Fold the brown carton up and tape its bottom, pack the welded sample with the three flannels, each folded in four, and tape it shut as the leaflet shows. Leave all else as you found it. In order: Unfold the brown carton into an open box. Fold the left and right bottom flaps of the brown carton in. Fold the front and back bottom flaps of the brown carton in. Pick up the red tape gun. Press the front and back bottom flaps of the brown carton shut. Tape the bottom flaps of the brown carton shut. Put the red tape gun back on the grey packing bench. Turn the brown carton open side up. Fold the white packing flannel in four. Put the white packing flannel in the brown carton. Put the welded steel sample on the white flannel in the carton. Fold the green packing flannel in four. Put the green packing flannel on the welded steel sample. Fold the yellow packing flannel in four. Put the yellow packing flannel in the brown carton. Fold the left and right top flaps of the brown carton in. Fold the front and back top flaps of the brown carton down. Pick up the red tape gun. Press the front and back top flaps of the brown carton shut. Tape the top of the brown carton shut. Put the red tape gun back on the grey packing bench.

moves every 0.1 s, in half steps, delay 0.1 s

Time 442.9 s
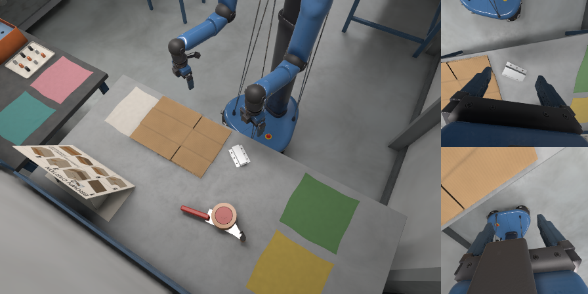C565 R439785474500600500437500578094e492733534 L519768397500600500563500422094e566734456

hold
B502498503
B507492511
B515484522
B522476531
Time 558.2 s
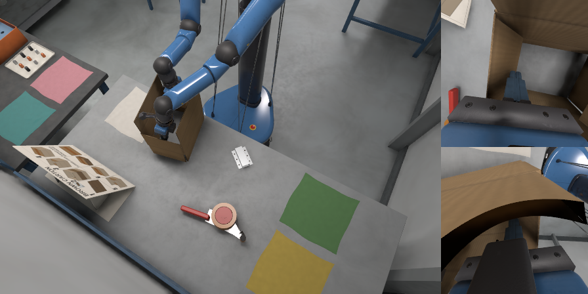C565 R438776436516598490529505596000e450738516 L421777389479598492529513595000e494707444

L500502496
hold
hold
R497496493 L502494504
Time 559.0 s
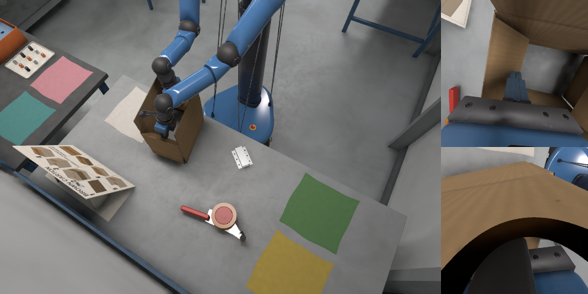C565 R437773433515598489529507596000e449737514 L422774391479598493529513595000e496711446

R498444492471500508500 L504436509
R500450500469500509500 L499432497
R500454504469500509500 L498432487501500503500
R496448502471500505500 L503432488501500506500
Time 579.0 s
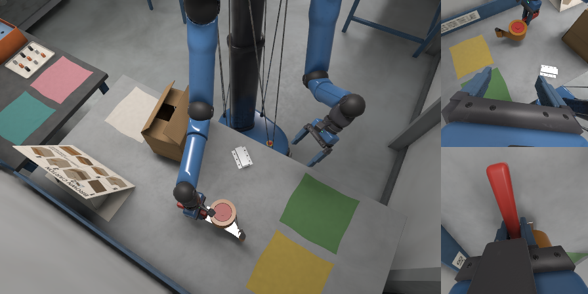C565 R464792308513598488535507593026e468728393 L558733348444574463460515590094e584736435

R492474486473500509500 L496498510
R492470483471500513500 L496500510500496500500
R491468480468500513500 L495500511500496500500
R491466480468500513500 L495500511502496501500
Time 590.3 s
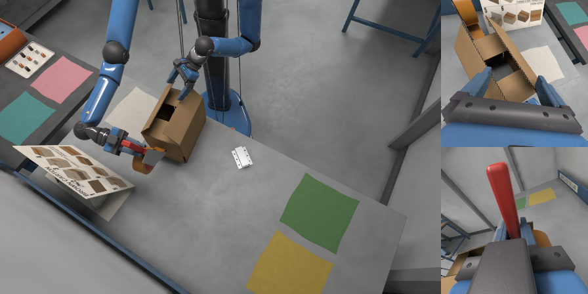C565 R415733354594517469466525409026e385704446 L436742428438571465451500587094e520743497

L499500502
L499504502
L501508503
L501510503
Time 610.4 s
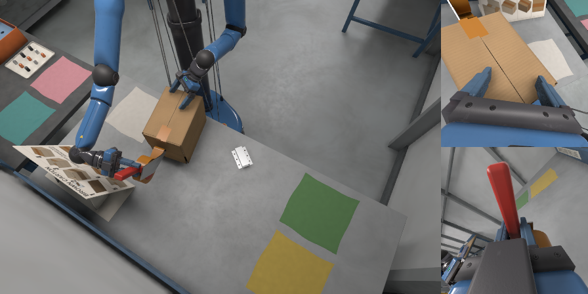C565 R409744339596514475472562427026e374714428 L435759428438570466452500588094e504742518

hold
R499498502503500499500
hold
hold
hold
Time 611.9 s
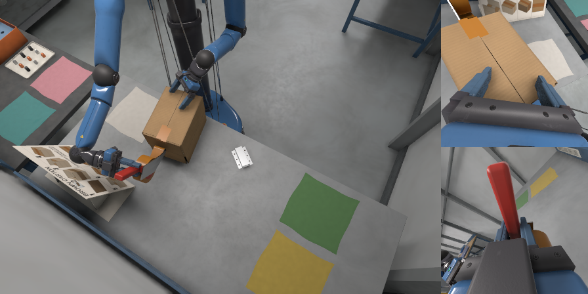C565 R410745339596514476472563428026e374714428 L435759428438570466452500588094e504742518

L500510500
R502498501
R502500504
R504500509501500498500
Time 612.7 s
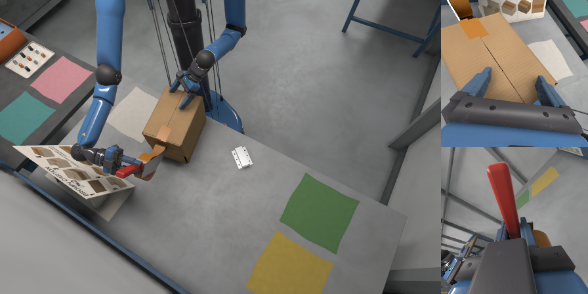C565 R411745342596514476472563428026e375718431 L435759428437569465452500588094e504742518

R502502508
R503500507
R504498505504500498500
hold
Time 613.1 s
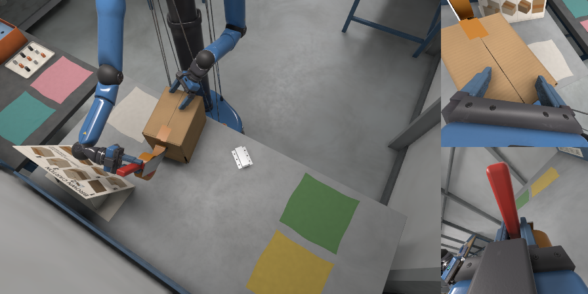C565 R411745343596514475472562427026e375720433 L435759428437570465452500588094e504742518

R502498504
hold
R502500504
R503500507
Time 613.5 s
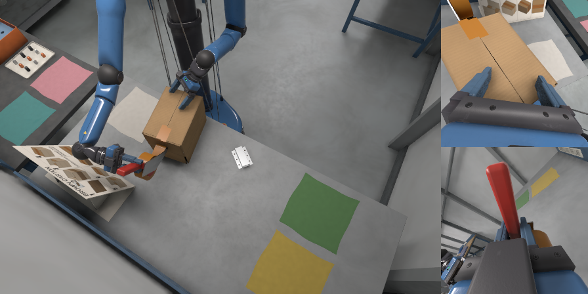C565 R411745343596514475472562427026e375720433 L435759428437569465452500588094e504742518

R505498508
R506498509
R505496508
R503492507
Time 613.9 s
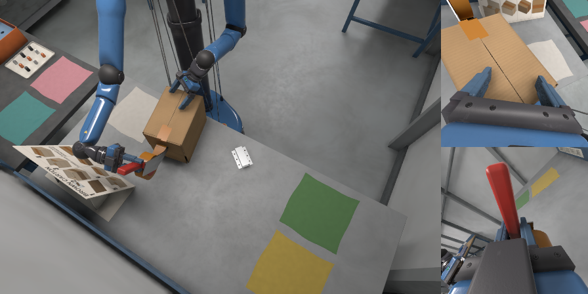C565 R411745344596514475472562427026e376721434 L435759428437570465452500588094e504742518

R502486504
R502484504
R502484504504500498500
R504482505
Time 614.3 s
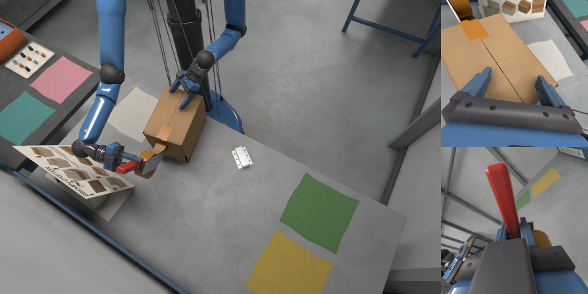C565 R411742344596514475472562426026e376722435 L435759428437570465452500588094e504742518

R504482505
R502484504
R502488504504498498500
R502490504
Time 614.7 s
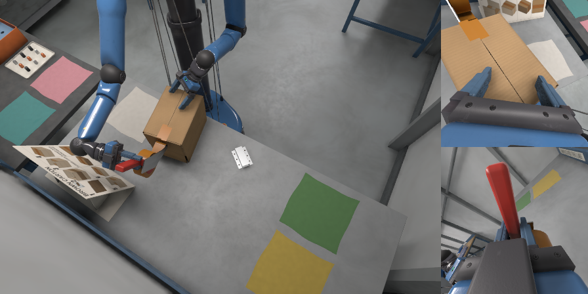C565 R412739344596514475472561426026e376722436 L435759428437570465452500588094e504742518

R502492504
hold
hold
R502492504504500498500
R506486506503498499500
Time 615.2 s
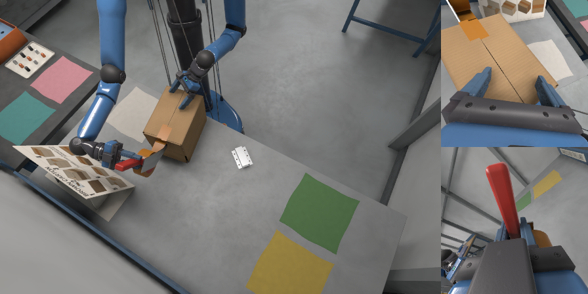C565 R412738344596514475472560425026e376722436 L435759428437570465452500588094e504742518

R507480507500496500500
R511472509498494499500
R511466512496496500500
R509464515494496501500
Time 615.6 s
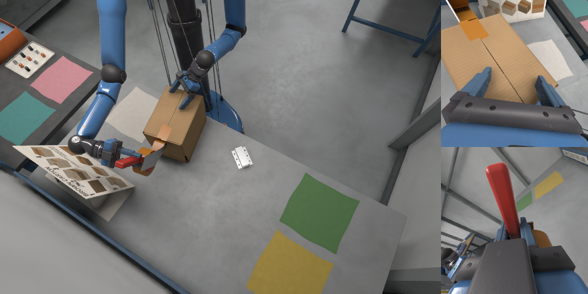C565 R413734345596514476473558423026e377723436 L435759428437570465452500588094e504742518

R510462518492498502500
R509464520491498504500
R510468525488498504500
R511470528485500502500
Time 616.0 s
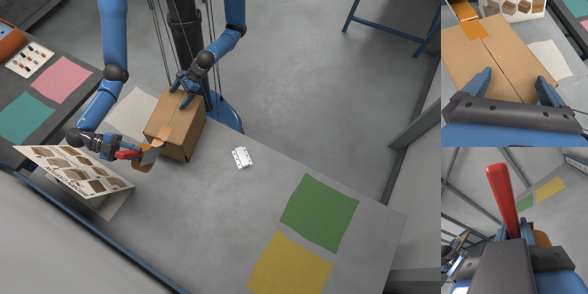C565 R414728348596515476472551418026e378725439 L435759428437570465452500588094e504742518

R512474531483500504500
R513476532483498504500
R512476533483498504500
R512478533483498504500
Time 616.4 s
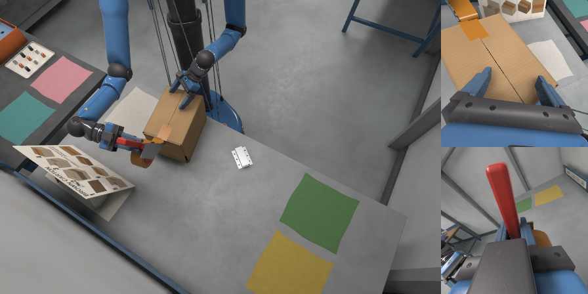C565 R417721355595516474469535411026e380730446 L435759428437570465452500588094e504742518

R514480535482500506500
R514482535482500506500
R511484535483498504500
R511486535483498504500
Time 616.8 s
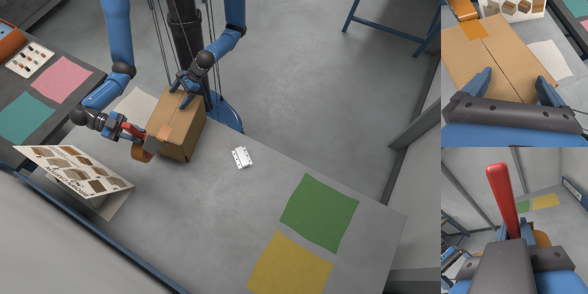C565 R419717362594517470468518407026e382734452 L435759428437570465452500588094e504742518

R513488536482500506500
R513488536482500506500
R513490536485498505500
R513490536485498505500
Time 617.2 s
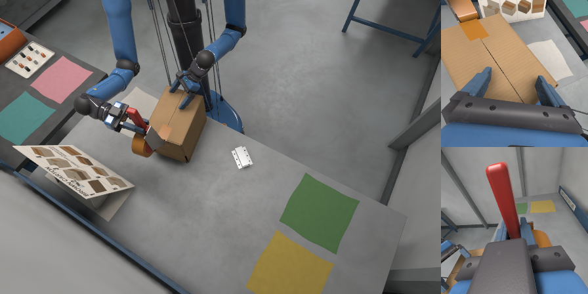C565 R422714370593517468467501406026e384737459 L435759428437570465452500588094e504742518

R513492536485498505500
R513494536485498505500
R514496539486498503500
R514496539486500503500
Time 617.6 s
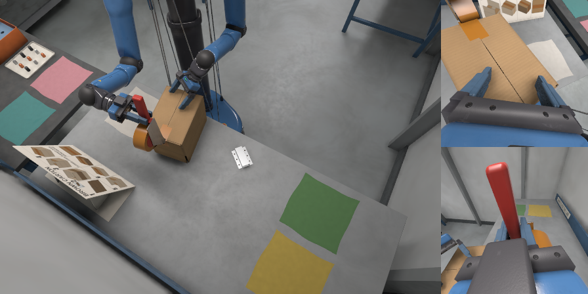C565 R424713377592517466468485406026e386740467 L435759428437570465452500588094e504742518

R514498539486500503500
R515500540485498505500
R515504540487498506500
R515506537487498506500
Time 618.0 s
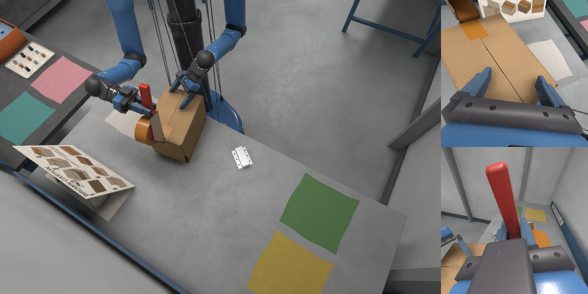C565 R427712386591516462468469410026e388742476 L435759428437570465452500588094e504742518

R513508536485498505500
R511510535485498505500
R513510536488500504500
R514510535491500504500
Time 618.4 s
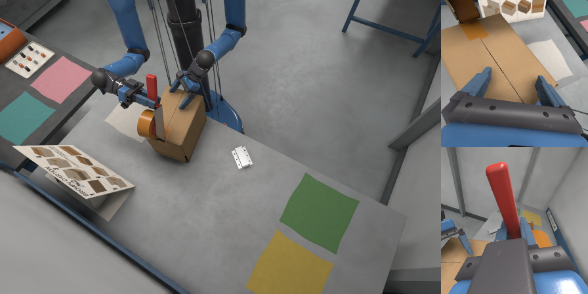C565 R430713393591515461470456415026e390743486 L435759428437570465452500588094e504742518

R514510535493498503500
R514510535495498504500
R514512535496500502500
R512512533494500501500
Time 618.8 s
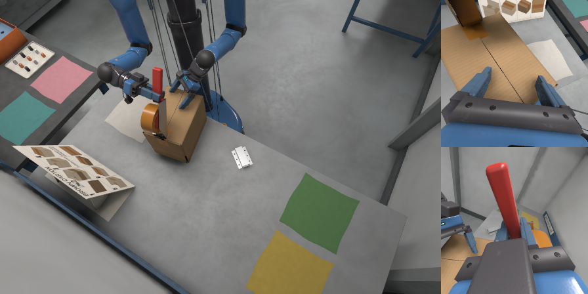C565 R433715401590514459472446420026e392743495 L435759429437570465452500588094e504742518

R512512533494500501500
R514510535497500501500
R513510532497500501500
R510510525497500501500
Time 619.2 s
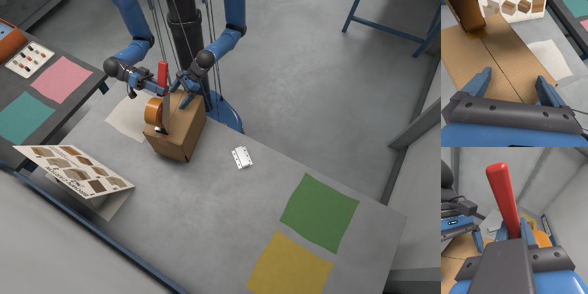C565 R436717410590513458474439425026e394742506 L435759429437570465452500588094e504742518

R507508519500500500500
R505506510502500501500
R502506504503500499500
hold
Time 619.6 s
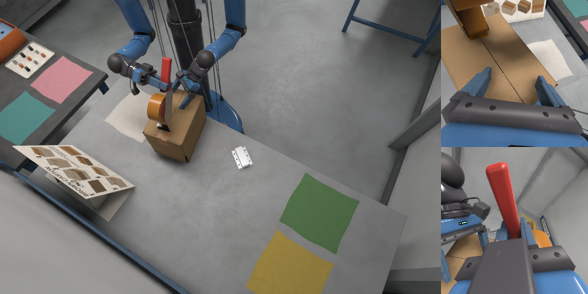C565 R438718415590513457475435428026e394741513 L435759429437570465452500588094e504742518

hold
hold
L501504498
L504498498
L508488495500502500500
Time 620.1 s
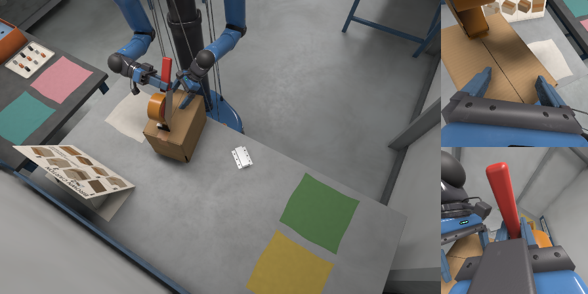C565 R438718415590512457475435428026e394741513 L435759429437570466452500588094e504742518

L511480493497508501500
L519486488498516499500
L528494482501522498500
L533498478501526498500
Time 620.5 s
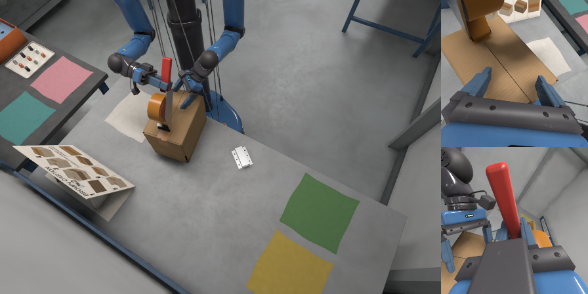C565 R438718415590512457475435428026e394741513 L438757427435570469458501591094e502743516

L533500478501528498500
L529500480501528498500
L523500479501528498500
L515502476501528498500
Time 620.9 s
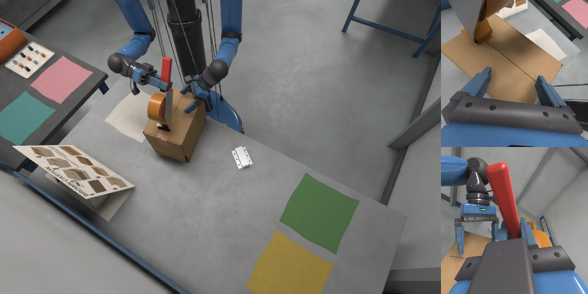C565 R438718415590513457475435428026e394741513 L446756422431571486480500598094e499743506

L506502475500528500500
L503500476500530500500
L503500476500530500500
L501500475500528500500
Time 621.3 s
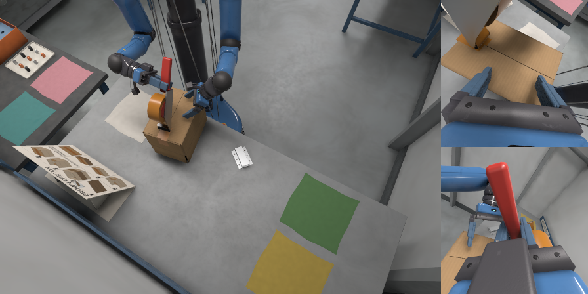C565 R438718415590513457475435428026e394741513 L447756417429571502503500600094e497742492

L500502477501526498500
L501510484501520498500
L501520491500512500500
L500520496
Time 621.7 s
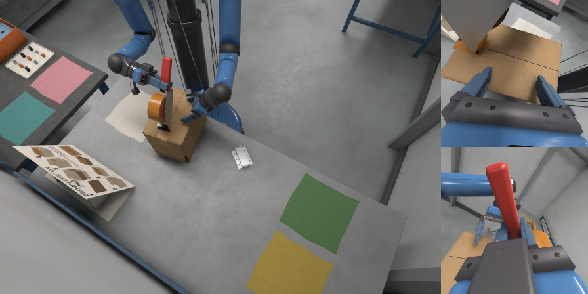C565 R438718415590513457475435428026e394741513 L447758413431571515521500598094e496740481

L501516498
hold
hold
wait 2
L499512497
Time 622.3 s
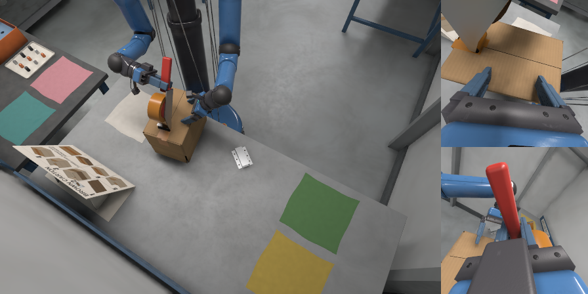C565 R438718415590512457475435428026e394741513 L448759412430570515522500598094e496739480

L498512496499500497500 B498501500
L497512493 B497502500
L495512492 B496502500
R501502498 L496512491 B495502500
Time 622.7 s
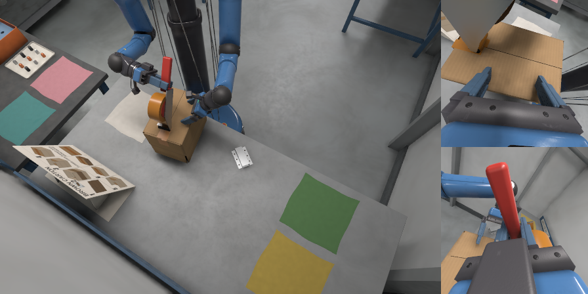C565 R438718416590512457475435428026e395741514 L447759412431570516522500598094e496739479

L495512485 B493503500
L493512484 B492504500
L493512481 B491505500
L493512481 B491505500
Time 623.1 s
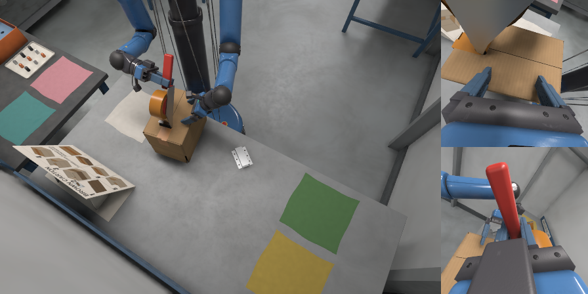C565 R439718419590512457475435428026e396741517 L447759412431570516522500598094e497738480

L492512479 B490505500
L493512477 B489505500
L491512476 B488506499
L490512475 B487507499
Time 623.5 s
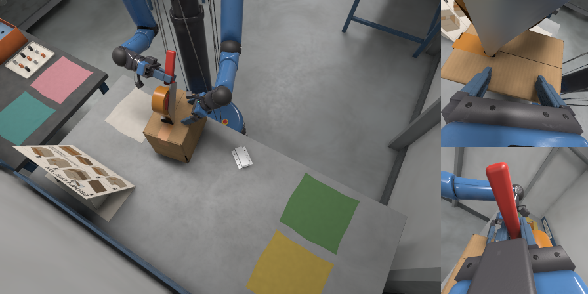C565 R441718424590513457475435428026e397741522 L448759412431570516522500598094e497736480

L489512472 B487507500
L491512473 B486507500
L490512470 B486507500
L489512472 B486507500
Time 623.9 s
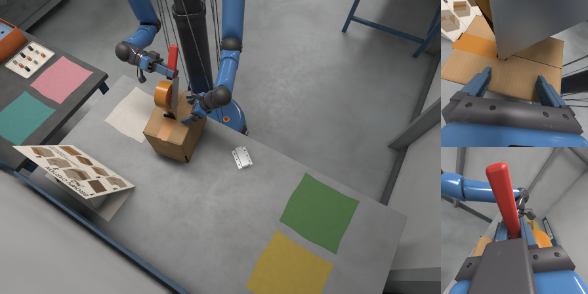C565 R443718430590513457475435428026e400741528 L447759412431570516522500597094e498734480

L489512472 B486507500
L488512469 B485507500
L488512469 B485507500
L490512470 B485508500
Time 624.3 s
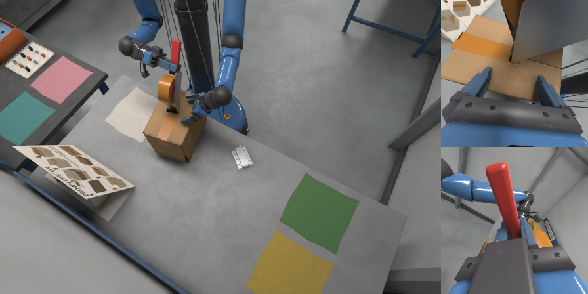C565 R445718438590513457475435428026e402741535 L447759412431570516522500597094e499730481

L489512472 B486508499
L491512473 B486507499
L491512473 B487506500
L490512475 B487507500
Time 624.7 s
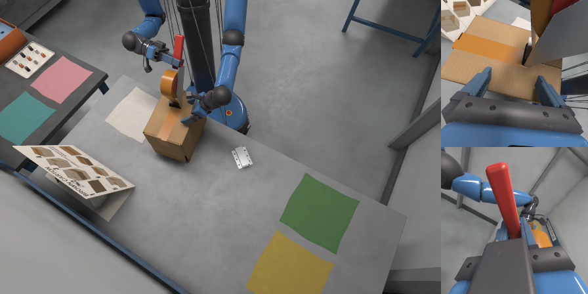C565 R448718444589513457475435428026e404741542 L448759412431570516522500597094e500726481

L488512474 B487507500
L490512475 B488506500
L492512479 B489505500
L492512479 B490505500
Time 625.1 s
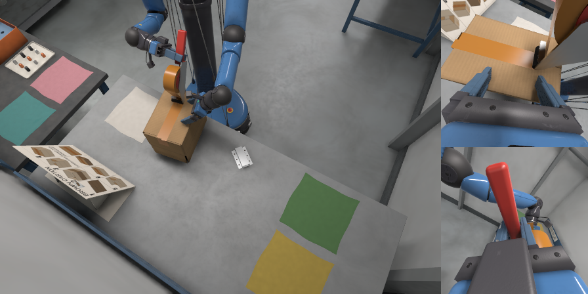C565 R450718450589513457475435428026e407741548 L448759412431570516522500597094e501721481

L493512481 B491505500
L493512484 B492504500
L495512485 B493503500
L496512488 B494503500
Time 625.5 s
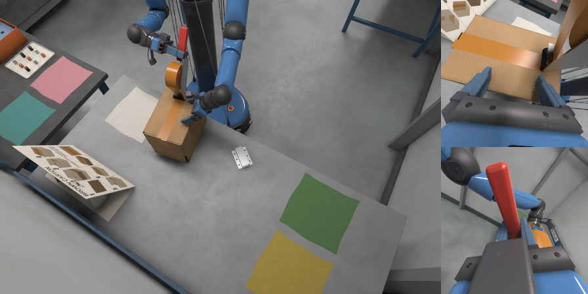C565 R451718454589513457475435428026e408741552 L448759412431570516522500597094e502717481

L496512491 B495503500
L497512493 B496502500
L499512494 B497501500
B498501500
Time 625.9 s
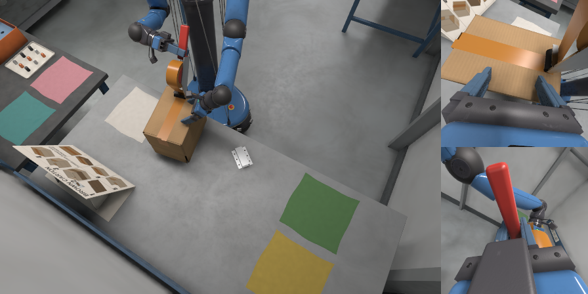C565 R452718456589513457475435428026e409741554 L448759412431570516522500597094e502715481

hold
hold
R502502504497500501500 L501500498500500500500
R505506510494500501500
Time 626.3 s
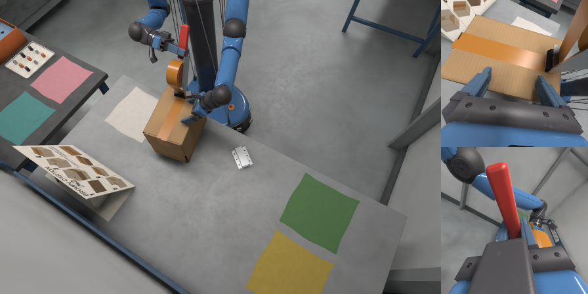C565 R452718457589512457475435428026e409741555 L448759412431570516522500597094e502714481

R507510519492500502500
R509514527489500503500
R511516532488500504500 L499502502
R513518536485498505500
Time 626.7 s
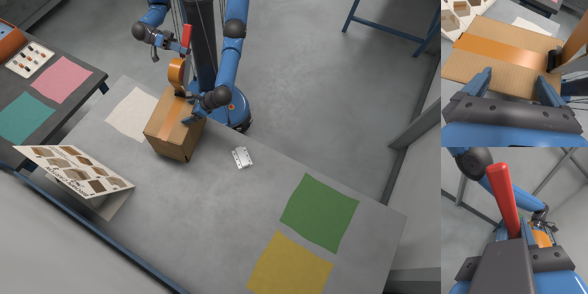C565 R454720461589511456476429434026e409739562 L448759412431570516522500597094e502714481

R513520536485498505500
R513522536485500505500
R512522538485500505500
R512522538485500505500
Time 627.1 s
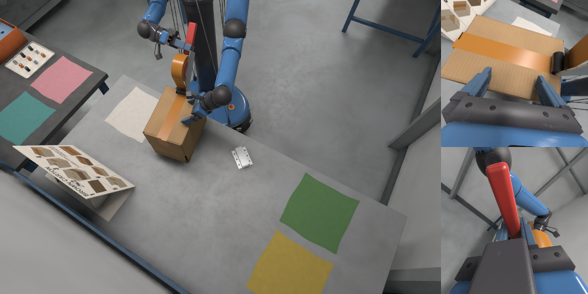C565 R457725470589509455481418445026e408734573 L448759412431570516522500597094e502714481

R511524535485500505500
R512528531482500506500
R509532527481500507500
R508534526481500507500
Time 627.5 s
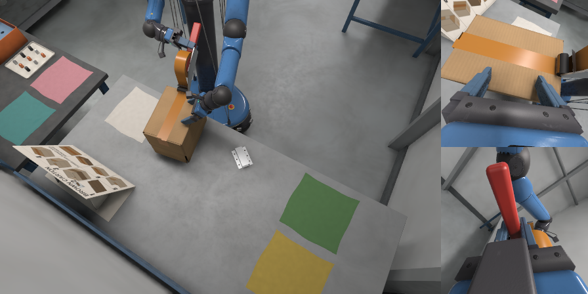C565 R459731477588506453485410459026e405729583 L448759412431570516522500597094e502714481

R509536524481500507500
R507538523481500507500
R506540520481500507500
R507540519482500506500
